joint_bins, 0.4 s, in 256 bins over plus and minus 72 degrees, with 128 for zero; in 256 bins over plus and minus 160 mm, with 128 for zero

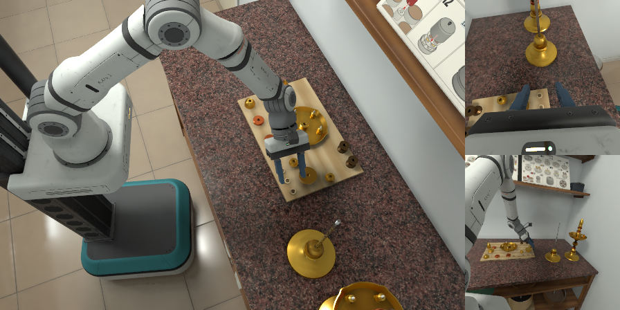R joints -2 48 101 -67 46 -46, 636 -129 134, 14 -65 -74, -98 -22 0, 52. Torso joints 605. Base. Camera 456 -515 1060, 2 45 -89, 100 -8 -2

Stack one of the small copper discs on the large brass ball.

111 128 130 138 135 135 121 128 128 128 128
